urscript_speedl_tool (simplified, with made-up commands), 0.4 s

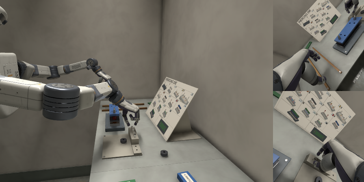R -23 354 819, 5 100 1, 98 -5 17, 10, tips 15 29 124, 15 65 125, 6 43 74, -10 40 66, -22 39 60. L -232 265 1251, 0 100 0, -98 0 19, 65, tips 15 -7 124, 23 -86 126, 7 -86 125, -10 -40 66, -21 -39 59. Base. Camera 1209, 0 22 98, 100 0 0

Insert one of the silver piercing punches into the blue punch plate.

right: speedl(in_tool([0.000, -0.001, 0.023, 0.00, 0.00, 0.00]), a=5)
right: rq_move(243)
right: set_thumb([0.000, 0.010, 0.000])
right: set_index([0.001, -0.008, 0.000])
right: set_middle([0.000, 0.000, 0.000])
right: set_ring([0.000, 0.000, 0.000])
right: set_little([0.000, 0.000, 0.000])
left: speedl(in_tool([0.000, 0.000, 0.000, 0.00, 0.00, 0.00]), a=5)
left: rq_move(85)
left: set_thumb([0.000, 0.000, 0.000])
left: set_index([0.000, 0.000, 0.000])
left: set_middle([0.000, 0.000, 0.000])
left: set_ring([0.000, 0.000, 0.000])
left: set_little([0.000, 0.000, 0.000])
set_base([0.000, 0.000, 0.000])
